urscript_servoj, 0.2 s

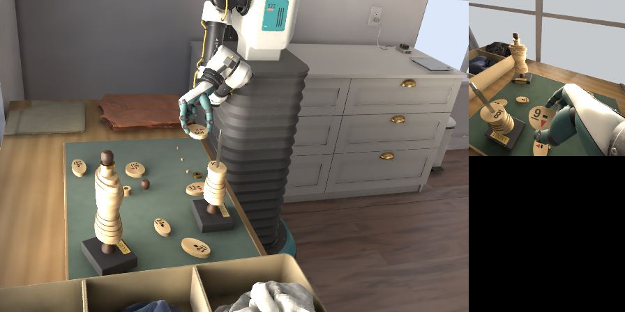R joints 11 8 119 -29 -98 87, 449 -362 228, 50 3 -87, 4 -100 -1, 34, tips 15 9 125, 14 71 125, 6 45 63, -10 42 56, -22 42 51. Torso joints 382. Base. Camera 1643 -705 822, -82 32 -47, 31 95 11
servoj([0.1862, 0.1366, 2.0814, -0.4993, -1.7111, 1.5113])
rq_move(164)
set_thumb([0.015, 0.009, 0.125])
set_index([0.014, 0.071, 0.125])
set_middle([0.006, 0.045, 0.063])
set_ring([-0.010, 0.042, 0.056])
set_little([-0.022, 0.042, 0.051])
set_torso([0.382])
set_base([0.000, 0.000, 0.0000])

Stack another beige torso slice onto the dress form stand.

servoj([0.4140, 0.0586, 1.9489, -0.5899, -1.7769, 1.4315])
rq_move(204)
set_thumb([0.016, 0.037, 0.121])
set_index([0.018, 0.045, 0.117])
set_ring([-0.010, 0.041, 0.057])
set_little([-0.021, 0.041, 0.051])
set_base([0.000, 0.000, 0.0001])
